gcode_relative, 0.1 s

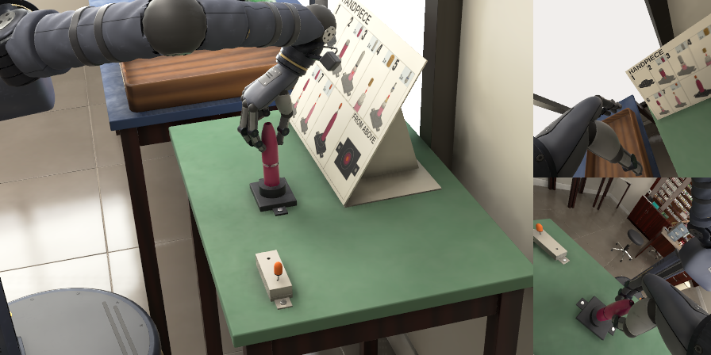R 450 -378 119, 0 0 -100, -100 2 0, 22, tips 15 27 124, 24 63 125, 7 64 125, -10 43 56, -22 42 51. L 507 -23 334, 0 0 -100, -100 0 0, 96, tips 15 12 123, 21 -106 124, 4 -106 125, -13 -107 122, -28 -104 102. Base. Camera -37 -1609 822, 31 80 -51, 92 -39 -6

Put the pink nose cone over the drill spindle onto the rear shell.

T1 G91 G1 X0.0 Y0.0 Z0.0 A-0.1 B-0.1 C-10.1 S6.4
